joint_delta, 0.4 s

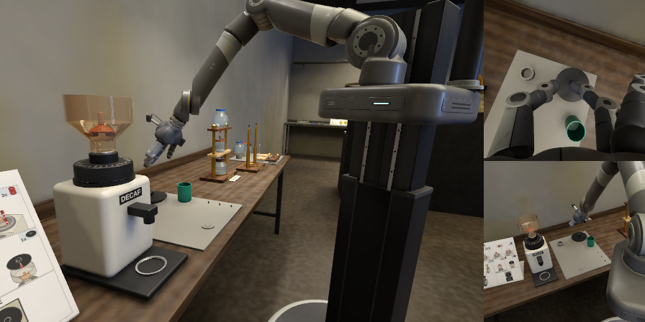R joints 75 61 24 93 41 -7 18, 491 -588 176, 45 -37 -81, -59 -80 4, 16, tips 0 -20 175, 30 123 159, 0 19 178, -30 122 159. Torso joints 914. Base. Camera 712 381 388, -54 -81 -21, -84 55 3

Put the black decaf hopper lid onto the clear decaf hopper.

R608667608413387437478499t500501500i500502498m500499500r500503497 B500500500
